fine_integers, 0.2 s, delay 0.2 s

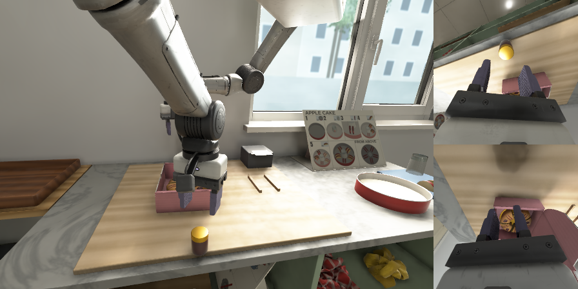R 406 80 193, 0 0 -100, -59 -81 0, 30. L 74 348 141, 0 0 -100, 97 23 0, 54. Base. Camera -143 639 378, 51 -81 -29, -84 -54 3
40572,7999,19339,-29889,9665,26,2959,7423,34814,14107,-19472,-24644,-17,5440,0,0,0

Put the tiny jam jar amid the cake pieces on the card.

40569,8006,19340,-29889,9664,26,2959,7600,34638,8353,-19364,-24728,-17,4840,-1,-2,3
